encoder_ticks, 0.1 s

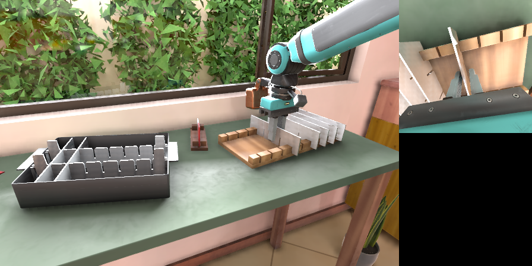R joints 5 -3 121 0 63 0, 580 -47 799, 0 0 -100, 9 100 0, 18. Camera 153 513 1103, 76 -50 -41, -55 -84 0
2107,2011,3420,2048,2759,2048,18

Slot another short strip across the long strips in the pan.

2107,2010,3421,2048,2760,2048,0
